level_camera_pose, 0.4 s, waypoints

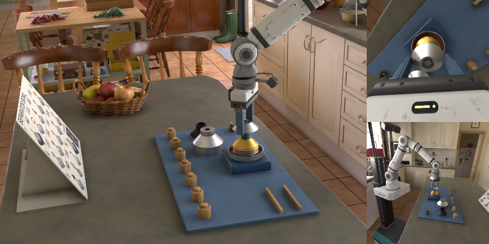R 148 609 1449, 0 100 0, -42 0 -91, 74. Base. Camera 1646, -2 38 93, 100 5 0
R537652612500600500458500409074 B500500500

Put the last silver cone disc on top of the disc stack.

R537660612500600500458500409065
